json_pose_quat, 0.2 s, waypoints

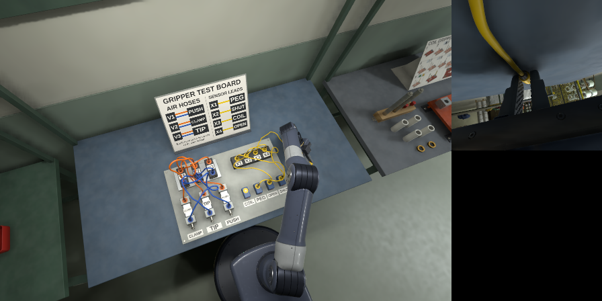R 459 -374 16, -64 -43 -64, 56 -83 -1, 13. Base. Camera 248 199 1086, 35 -16 -92, -34 -94 3
{"arm": {"position": [0.459, -0.374, 0.016], "rotation": [0.120, 0.863, 0.269, -0.410], "gripper": 0.013}, "base": [0.000, 0.000, 0.000]}

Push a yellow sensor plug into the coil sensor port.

{"arm": {"position": [0.459, -0.374, 0.026], "rotation": [0.124, 0.862, 0.268, -0.411], "gripper": 0.000}}
